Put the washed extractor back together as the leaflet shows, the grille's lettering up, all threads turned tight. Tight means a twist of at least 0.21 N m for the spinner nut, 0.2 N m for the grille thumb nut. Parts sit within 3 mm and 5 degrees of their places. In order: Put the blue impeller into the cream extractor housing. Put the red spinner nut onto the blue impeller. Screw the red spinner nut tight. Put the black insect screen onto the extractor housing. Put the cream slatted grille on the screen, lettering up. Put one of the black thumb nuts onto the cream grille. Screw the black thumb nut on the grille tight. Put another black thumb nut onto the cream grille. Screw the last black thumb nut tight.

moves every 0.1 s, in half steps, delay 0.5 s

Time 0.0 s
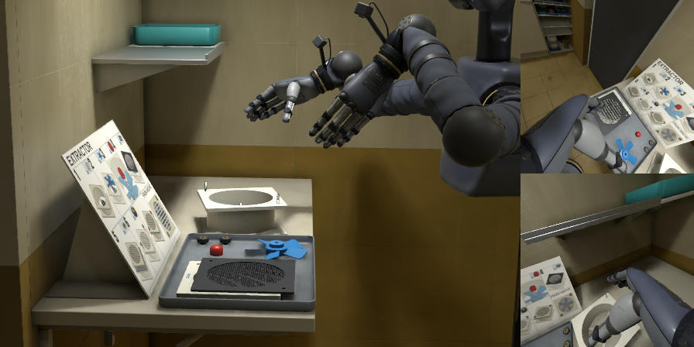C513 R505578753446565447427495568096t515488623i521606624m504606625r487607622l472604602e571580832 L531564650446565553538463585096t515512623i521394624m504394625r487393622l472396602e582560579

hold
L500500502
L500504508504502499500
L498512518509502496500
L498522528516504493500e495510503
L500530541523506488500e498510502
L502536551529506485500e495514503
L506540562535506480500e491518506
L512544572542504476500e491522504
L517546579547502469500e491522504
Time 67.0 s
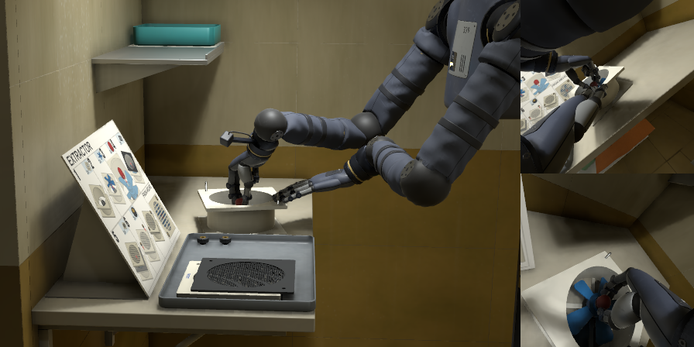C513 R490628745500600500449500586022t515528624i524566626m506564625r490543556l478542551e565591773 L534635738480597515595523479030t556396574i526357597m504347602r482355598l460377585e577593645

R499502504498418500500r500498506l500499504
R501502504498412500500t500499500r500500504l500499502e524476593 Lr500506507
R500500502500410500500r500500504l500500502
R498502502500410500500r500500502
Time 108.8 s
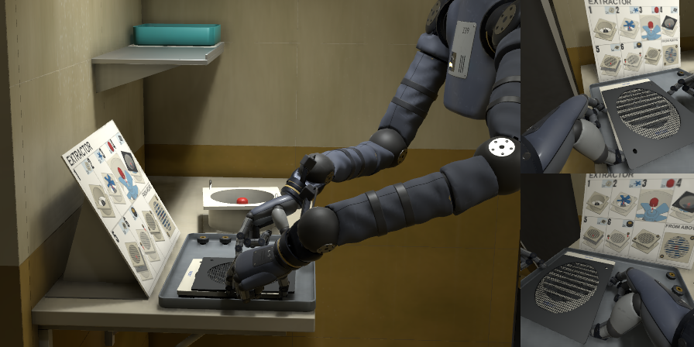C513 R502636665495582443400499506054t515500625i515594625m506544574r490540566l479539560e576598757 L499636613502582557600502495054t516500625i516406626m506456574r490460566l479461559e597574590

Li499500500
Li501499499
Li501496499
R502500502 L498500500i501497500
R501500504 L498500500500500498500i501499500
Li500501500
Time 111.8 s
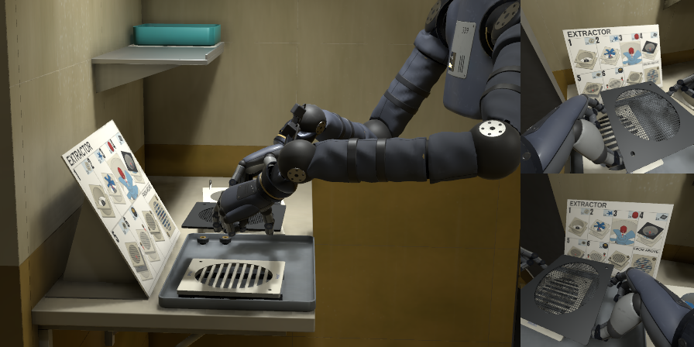C513 R496610689493582444401499511055t513499624i515594626m506544574r490540566l479539560e570594776 L491610638504582557600501492055t512501624i514406625m506456573r490460565l478461558e590567587

R498488593498496500500 L505488607500498500500
R498488593498496500500 L505490607500496500500
R498492579498496500500i501500501 L508494593
R500498559498496500500t507503501 L508498573502498500500i502501500
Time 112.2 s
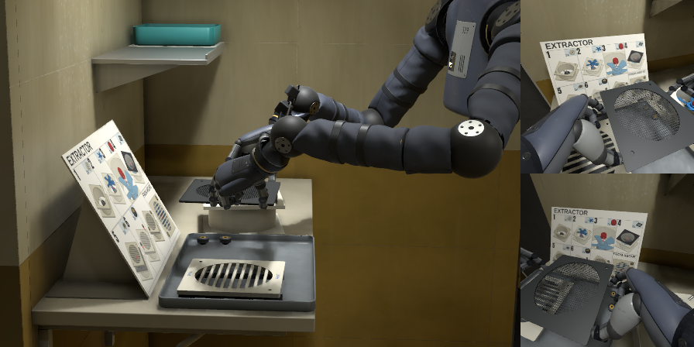C513 R494604709493582444401499510056t514498624i515594625m506544574r490540566l479539560e572589793 L489604658504582557600501492055t512501624i514406625m506456573r490460565l478461558e583568592

R500500533 L505500546
Le492502509
R501498494 L504500509t504499500
hold
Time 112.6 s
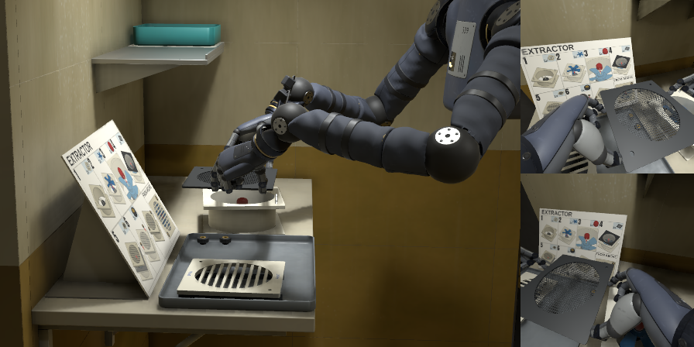C513 R493602729495582443400499508055t515499624i516594625m506544574r490540566l479539560e577583809 L490603678503582557600501495055t511501624i513406625m506456572r490460565l478461558e577572601

R501498494
R502500511t507502500i500500499 L505500524502500500500
R502504531500498500500 L507504544502498500500
R501510555498494500500e520468543 L513510568500496500500
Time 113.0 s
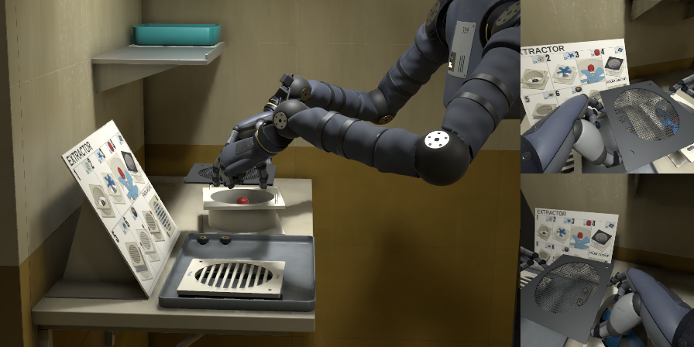C513 R493603734496582443400499507055t515500625i516595626m506544574r490540566l479539560e579581813 L490603683502582557600501496055t511501624i513405625m506456572r490460565l478461558e575573603

R502514572498492500500 L518514585500494500500
R504520580498494500500i501499500 L520518594500492500500
R507522579498492500500i501499501 L522522594500492500500
R507524579498492500500 L524524593500492500500
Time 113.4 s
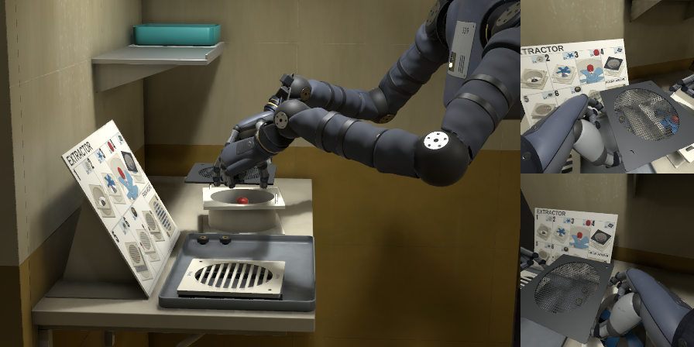C513 R493603737496582444400499506055t515499624i515595625m506544574r490540566l479539560e580579815 L490603687502582557600501496054t511500624i514405625m506456572r490460565l478461558e575575606

R505524576498492500500 L525524591502492500500
R505522568498494500500t507501500 L522522582502494500500e500526563
R505518556498494500500 L518518571500494500500e499518555
R505520538i501499500 L514518552500496500500e502516541
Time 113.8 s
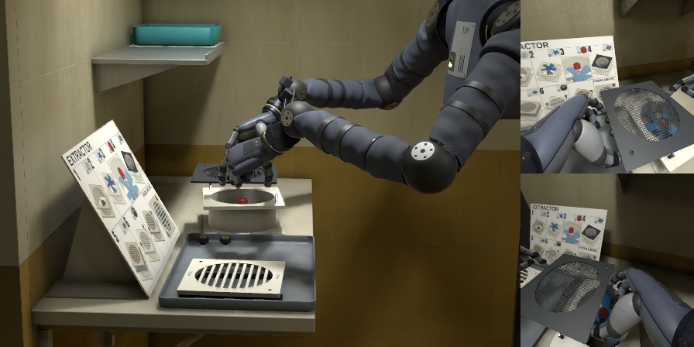C513 R494607754500582443400499500055t515500624i515595625m506544574r490540566l479539560e586570826 L493607704499582557600500502054t511500624i514405625m506456572r490460565l478461558e573581618

R502524519 L510522533e507514528
R501522504 L507520518e507510514
R501516496 L504516509e507506507
R501510494t506503501 L503510507e505504505
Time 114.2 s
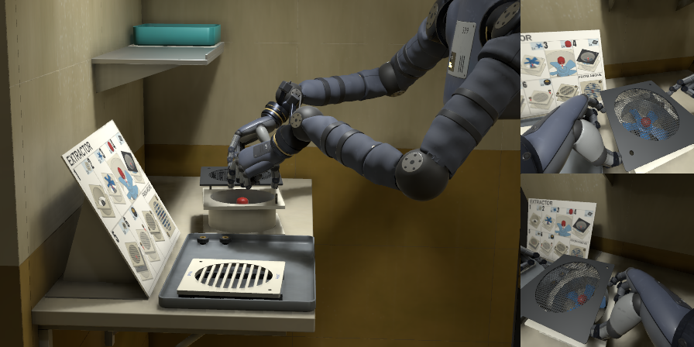C513 R494611770503582443400499494055t515499624i515594625m506544574r490540566l479539560e590564832 L497612720496583556600500507054t511500624i514405625m506456572r490460565l478461558e572587631

R501504494498500500500 Le503502505
R501502494
hold
R502500492 L503500507502500500500
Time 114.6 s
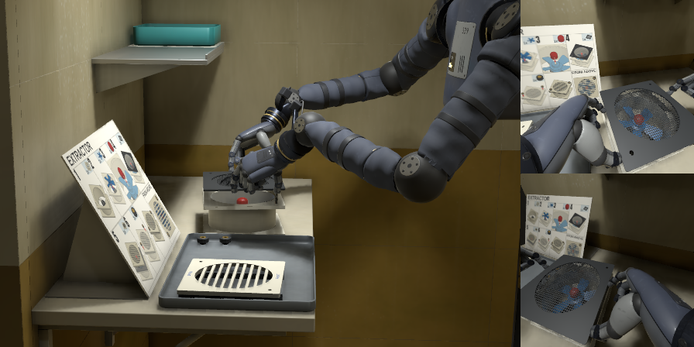C513 R495616773503582443400499494055t515499624i515594625m506544574r490540566l479539560e591565831 L498616723496583556600500508054t511500624i514405625m506456572r490460565l478461558e573589634

R500502492
R500506492498498500500 L503502505500498502500
R500508492 L503504505
R500508492t506503501 L503506507
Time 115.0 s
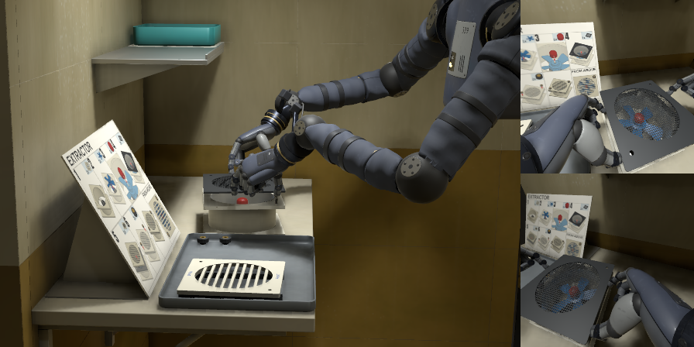C513 R495617774503582442400499493055t515499624i515594625m506544574r490540566l479539560e591565831 L498617723496583556600500508054t511500624i514405625m506456572r490460565l478461558e574589634

R502506492i501500501 L503506507
R502506492 L503506507
R501506494 L503504507
Ri501500500
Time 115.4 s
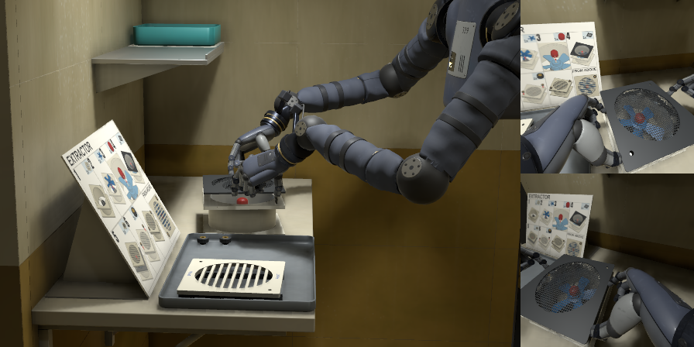C513 R494618773504582442400500492055t515499624i515594625m506544574r490540566l479539560e591566831 L498617723494583556600500510054t511500624i514405625m506456572r490460565l478461558e574589634

Ri501501500
hold
R502500492t506502500 L503500507
R502506492 L503506507
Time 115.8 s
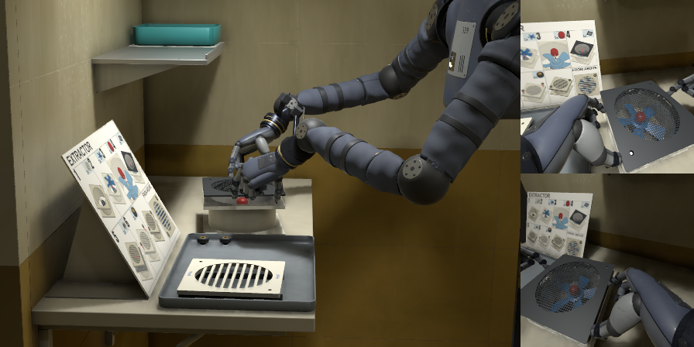C513 R494619773504582442400499492054t515500625i515595626m506544574r490540566l479539560e591567830 L498619723494583556600500510054t511500624i514405625m506456572r490460565l478461558e575590635

R502514492t506501500 L503514507
R502520492i501501499 L503518507
R501522494 L503520507
R502518492i501500499 L503516507
R502512492i501498500 L503510507
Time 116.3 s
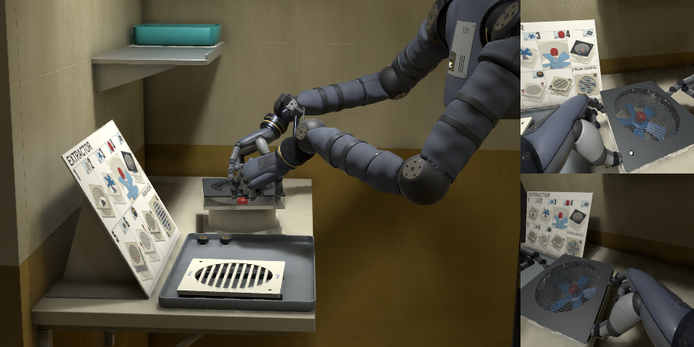C513 R494619773504582442400499492055t515500625i515595626m506544574r490540566l479539560e591567830 L498619723494583556600500510054t511500624i514405625m506456572r490460565l478461558e575590635

L503506507
Rt506501500
hold
hold
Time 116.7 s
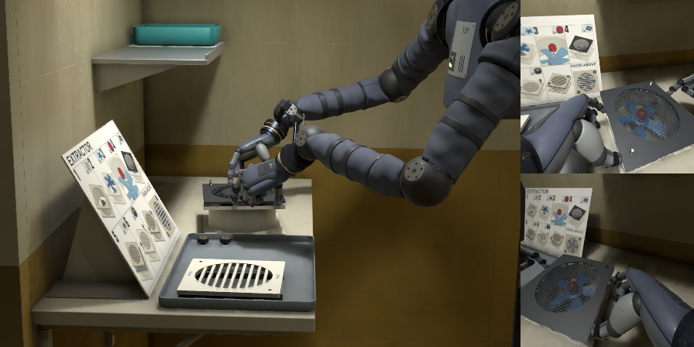C513 R495623773504582442400499492055t515500624i515596625m506544574r490540566l479539560e591569829 L498623723494583556600500510055t511501624i514405625m506456572r490460565l478461558e576591635

R500492508500502500500 L502494490502502500500
R500474518502504502500t506500500i501500500 L500478469504502503500e500490461
R498446498502504502500t503500500 L493448452502502502500m500500501
R500428461500504500500t496499500i499501500 L491428441500504502500t500501500i500499500m500500502r500500501l500500501
R497430434500506500500t495499500 L485430430500506500500
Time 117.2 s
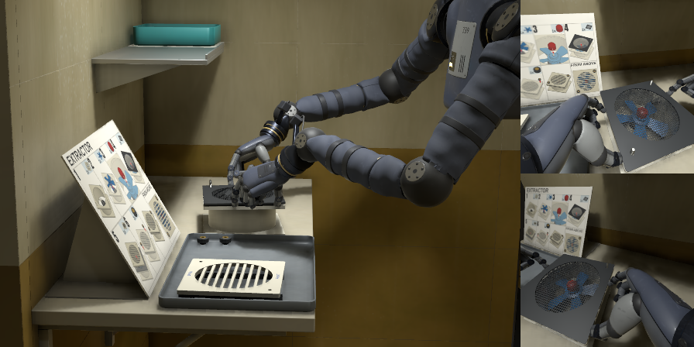C513 R494624773504582442400500492055t515499624i515594625m506544574r490540566l479539560e591569828 L498623723495583556600500509055t512500624i514405625m506456572r490460565l478461558e576591635

R496460450t495499500 L488462449
R498488479 L496488481
R500500500
Ll501500500
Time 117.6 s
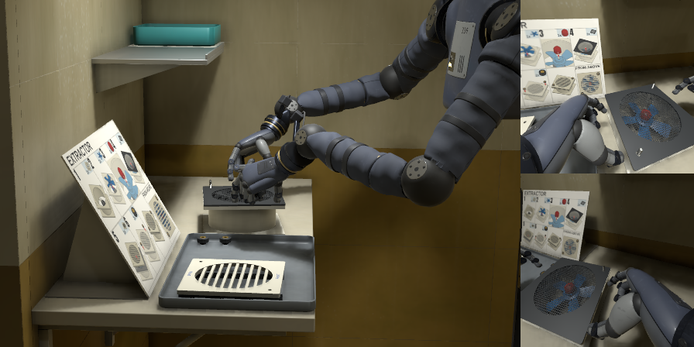C513 R494616773502582443400499494055t521499624i516594625m506544574r490540566l479539560e591564831 L498616716495582557600501508053t515500624i515407625m506456573r490460565l478461558e575587625

L500500500
hold
R499498496
R499486455500502500500 L495486456500504500500
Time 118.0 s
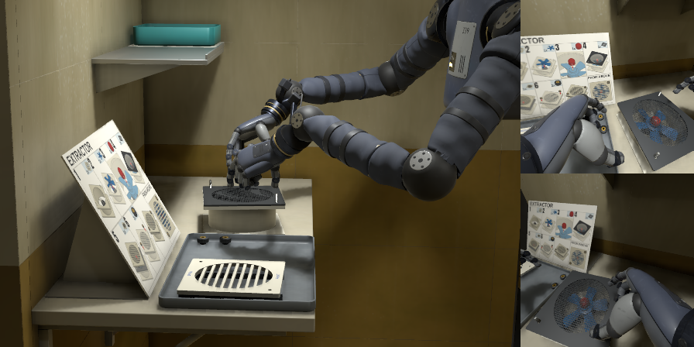C513 R494609765501582443400499497056t516498624i515595625m506544574r490540566l479539560e589565831 L496609707496582557600501505055t515501624i515406625m506456574r490460566l478461559e574584620

R498466396500506500500 L484466397500508500500
R500468367500508500500 L482470366502508500500
R501486372502508500500 L487490371502506500500
R504510387502506500500 L492512386500506500500
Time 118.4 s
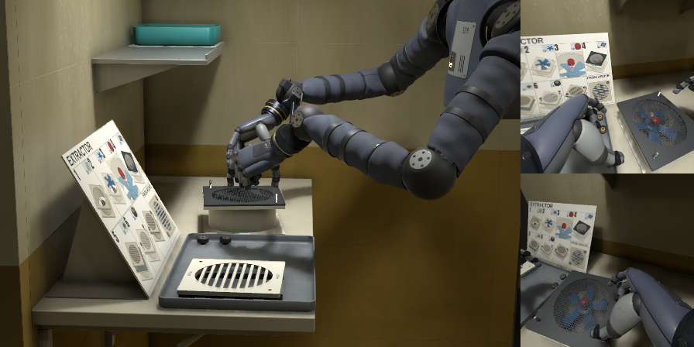C513 R494609765501582443400499497056t515498624i515595625m506544574r490540566l479539560e589565831 L496609707496582557600501505055t515501624i515406625m506456574r490460566l479461559e574584620

R508522398500506500500 L494522399500506500500e533464439
R508528402498506500500 L495528401500506500500
R508530398500506500500 L496528397500506500500
R507530393 L497530393500506500500
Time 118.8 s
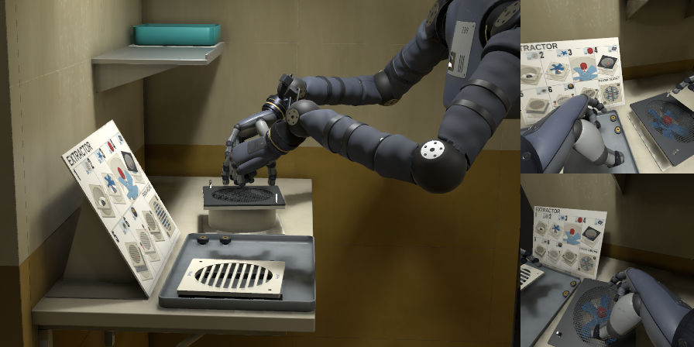C513 R494604745499582443400499501056t515498624i515595625m506544574r490540566l479539560e582575820 L494604687499582557600501501055t515501624i515406625m506456574r490460566l479461559e579576603

R507530393500504500500 L497530393500504500500
R504532397500504500500 L496530397500504500500
R504532399 L498532400
R500532398e487520414 L498534400
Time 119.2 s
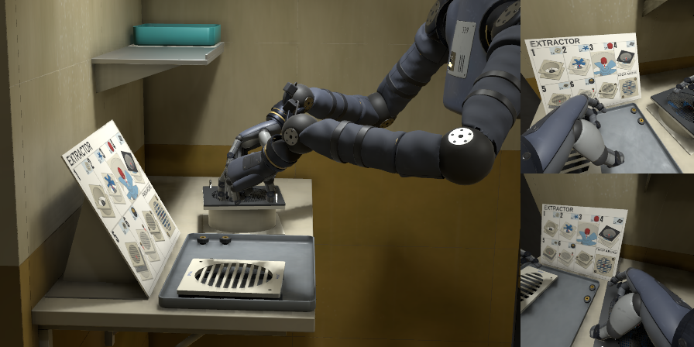C513 R495608722496582442400499505056t515498624i515595625m506544574r490540566l479539560e577587803 L493609665501582557600501496055t515501624i515406625m506456574r490460566l479461559e586569592

R498534398e487512414 L498536398
R494534397e487506414 L498534398500498500500
R494536399500498502500 L500536400500496500500
R495536422 L500538420
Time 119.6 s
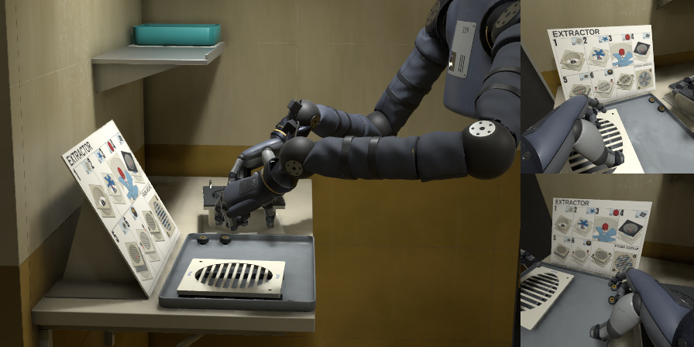C513 R497615700495582443400499508056t515498624i515595625m506544574r490540566l479539560e575595783 L492615642503582557600501493055t515501624i515406625m506456574r490460566l479461559e591567587

R497536453500498500500 L500536451
R498526479 L500526480
hold
hold
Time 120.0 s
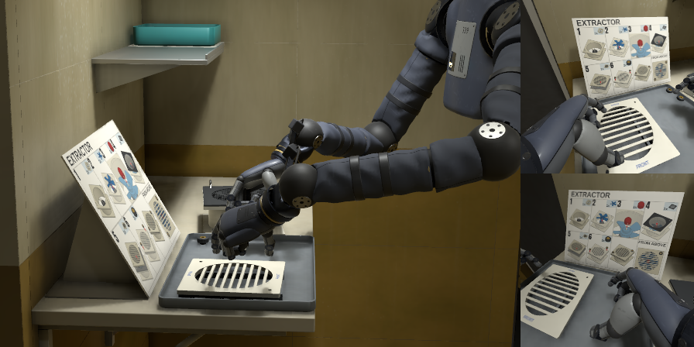C513 R496623677495582443400499508056t515498624i515595625m506544574r490540566l479539560e572596764 L492623620503582558600501494055t515501624i515406625m506456574r490460566l479461559e593568587

R502500500 L502500500
hold
L500500500
hold
